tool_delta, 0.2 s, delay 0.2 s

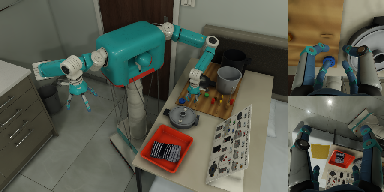R -326 789 788, 0 100 0, 81 0 59, 126, tips 0 -73 123, 72 0 123, 0 72 123, -72 0 123. L 299 1150 1144, 0 100 -1, 37 -1 -93, 43, tips 0 28 123, 29 0 123, 0 -28 123, -29 0 123. Base. Camera 1239, -2 70 72, 100 3 0

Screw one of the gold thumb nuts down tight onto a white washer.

R500500500500500500500i500500500r500500500 L581443508501500504499t500500500i499500500m500500500r500500500 B500500500
